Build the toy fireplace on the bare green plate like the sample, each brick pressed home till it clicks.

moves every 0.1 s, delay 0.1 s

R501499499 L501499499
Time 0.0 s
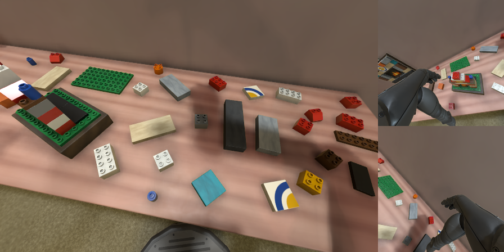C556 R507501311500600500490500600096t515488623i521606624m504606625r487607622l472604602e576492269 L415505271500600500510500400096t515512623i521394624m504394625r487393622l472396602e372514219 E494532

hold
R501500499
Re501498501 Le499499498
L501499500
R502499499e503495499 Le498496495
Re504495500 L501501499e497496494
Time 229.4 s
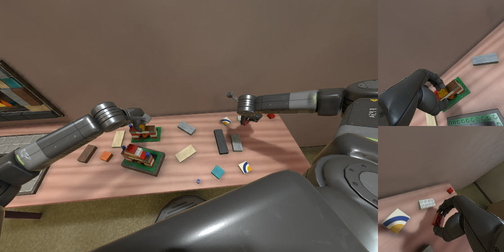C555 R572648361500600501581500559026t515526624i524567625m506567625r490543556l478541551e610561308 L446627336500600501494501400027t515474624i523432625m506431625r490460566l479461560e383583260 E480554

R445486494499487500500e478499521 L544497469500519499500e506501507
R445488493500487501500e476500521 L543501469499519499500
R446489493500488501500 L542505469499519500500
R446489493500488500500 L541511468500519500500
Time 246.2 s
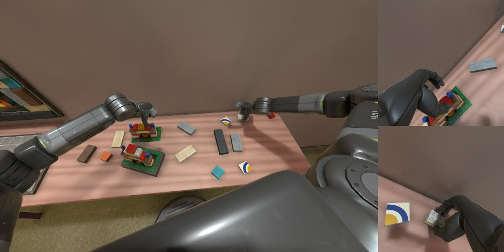C555 R580658378500600500514500599026t515525624i523566625m506567625r490543556l478541551e612560304 L450631349500600500484500401044t515482624i524424625m506424625r490460566l479461559e390582268 E480554

R464475491500499500500 L461484485
R456478490500498500500 L454483482
R450480489500498500500 L451481481
R448482488500498500500e485496518 L451481481e474482467
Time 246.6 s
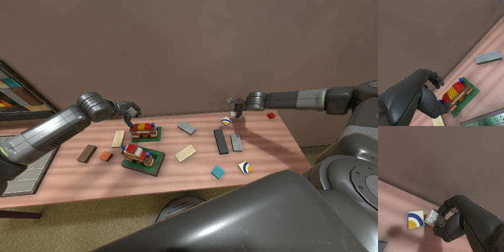C555 R564648375500600500512500599026t515525624i522566625m506566625r490543556l478541551e612558305 L433624343500600500484500401045t515483624i524423625m506423625r490460566l479461559e380578259 E480554

R448483488500498500500 L451480482
R448484488500498500500 L450480481
R448486488500498500500 L452482481
R447487488500498500500 L453481482
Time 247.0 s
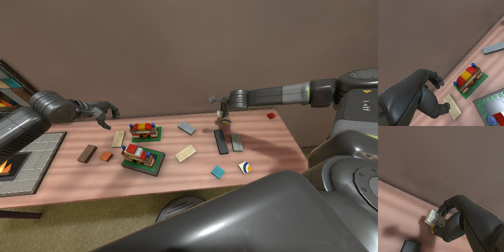C555 R543642371500600501510499600026t515525624i522566625m506566625r490543556l478541551e605557313 L413617336500600500484500401045t515483624i524423625m506423625r490460566l479461559e370572245 E480554

R447487488500498500500 L458483484
R449488488500498500500e467498523 L467484487
R449488488500498501500e464497522 L480487492
R449488488500498500500e461497521 L491490496
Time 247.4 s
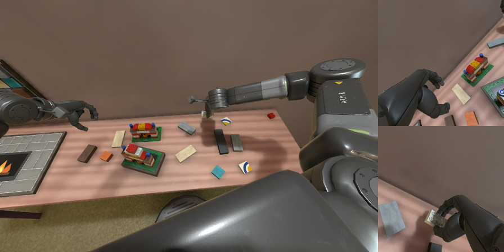C555 R521637366500600501507499600026t515525624i522566625m506566625r490543556l478541551e592557323 L397610330501600500484501401045t515483624i524423625m506423625r490460566l479461559e366567233 E480554

R449488488500498500500e458499519 L498494498
R448489488500498500500e456500517
R449490488500498500500e456501514
R450490488500498500500e456501511
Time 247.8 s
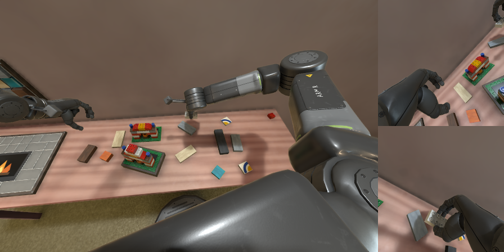C555 R499632361500600501504499600026t515525624i522566625m506566625r490543556l478541551e575557331 L395608329501600500484500401045t515483624i524423625m506423625r490460566l479461559e365566232 E480554

R449491488500498501500e453498509
R449492489500498501500e453499506 L501499499
R449493489500498500500
R449493488500498500500
